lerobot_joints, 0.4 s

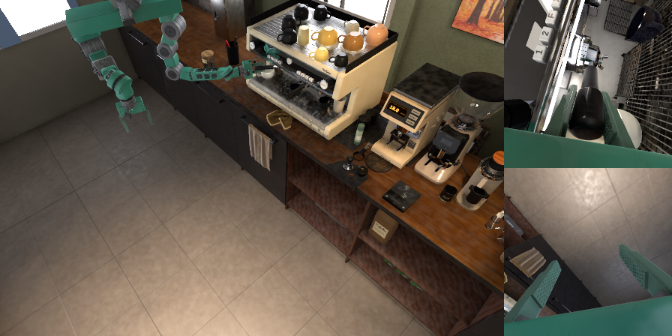R joints -10 68 37 8 119 149 129, 648 -121 367, 0 0 -100, 0 -100 0, 104. L joints 54 -30 19 109 96 27 -21, 229 716 193, 22 98 3, 1 3 -100, 36. Torso joints 483. Base. Camera 1918 0 1360, -61 20 -77, 39 92 -7
{"right_j1.pos": -10.1, "right_j2.pos": 67.9, "right_j3.pos": 36.7, "right_j4.pos": 8.4, "right_j5.pos": 119.2, "right_j6.pos": 148.7, "right_j7.pos": 129.3, "right_grip.pos": 100, "left_j1.pos": 54.2, "left_j2.pos": -30.1, "left_j3.pos": 18.7, "left_j4.pos": 108.9, "left_j5.pos": 95.6, "left_j6.pos": 27.4, "left_j7.pos": -21.0, "left_grip.pos": 35, "t1.pos": 482.8, "forward.pos": 0.0, "left.pos": 0.0, "turn_left.pos": 0.0}

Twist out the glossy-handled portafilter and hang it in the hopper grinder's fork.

{"right_j1.pos": -10.1, "right_j2.pos": 68.0, "right_j3.pos": 36.6, "right_j4.pos": 8.5, "right_j5.pos": 119.3, "right_j6.pos": 148.7, "right_j7.pos": 129.3, "right_grip.pos": 100, "left_j1.pos": 54.3, "left_j2.pos": -29.8, "left_j3.pos": 18.5, "left_j4.pos": 109.0, "left_j5.pos": 94.7, "left_j6.pos": 27.3, "left_j7.pos": -20.1, "left_grip.pos": 26, "t1.pos": 483.0, "forward.pos": 0.2, "left.pos": -0.2, "turn_left.pos": 0.0}
